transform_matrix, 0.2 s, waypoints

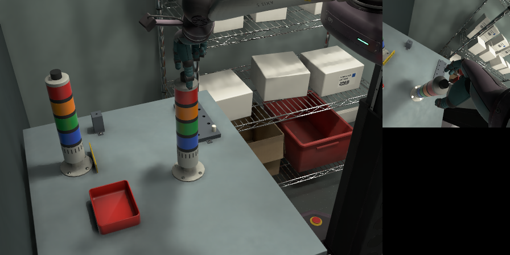R 498 -78 305, 1 1 -100, -17 -99 -1, 77, tips 15 1 124, 24 92 126, 6 93 125, -10 40 64, -21 39 59. Base. Camera 803 772 833, -28 -75 -60, -93 36 -2
matrix: 0.986 -0.169 0.008 0.498 -0.169 -0.986 0.010 -0.078 0.006 -0.011 -1.000 0.305; gripper: 0.077; thumb: 0.015 0.001 0.124; index: 0.024 0.092 0.126; middle: 0.006 0.093 0.125; ring: -0.010 0.040 0.064; little: -0.021 0.039 0.059
base: 0.000 0.000 0.000

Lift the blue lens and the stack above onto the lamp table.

matrix: 0.704 -0.710 -0.001 0.497 -0.710 -0.704 0.001 -0.080 -0.002 0.000 -1.000 0.304; index: 0.024 0.093 0.125; ring: -0.010 0.040 0.066
